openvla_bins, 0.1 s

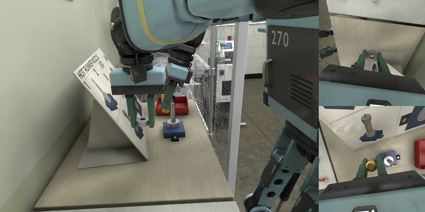R 17 -9 655, -29 89 35, -1 -37 93, 24. L -38 35 510, 6 92 38, -99 1 13, 30. Base. Camera 375, -6 -92 -38

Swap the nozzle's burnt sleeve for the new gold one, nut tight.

132 117 137 128 128 128 0 128 128 128 128 128 128 0 128 128 128
